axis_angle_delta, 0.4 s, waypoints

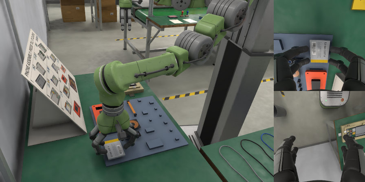R 472 -240 213, 0 0 -100, 0 100 0, 126, tips 18 -74 147, 18 74 147, -18 74 147, -18 -74 147. L 553 473 21, 0 0 -100, 97 24 0, 51, tips 18 34 132, 18 -33 133, -18 -33 132, -18 33 132. Camera 558 938 537, -12 -83 -54, -99 12 5

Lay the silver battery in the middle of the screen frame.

right position: 0.0 0.0 0.0; rotation: 0.99 0.07 0.08 0.1
left position: 0.2 0.0 -0.7; gripper: 5.0; thumb: 0.0 0.0 0.1; index: 0.0 0.0 0.0; middle: 0.0 0.0 0.0; ring: 0.0 0.0 0.0
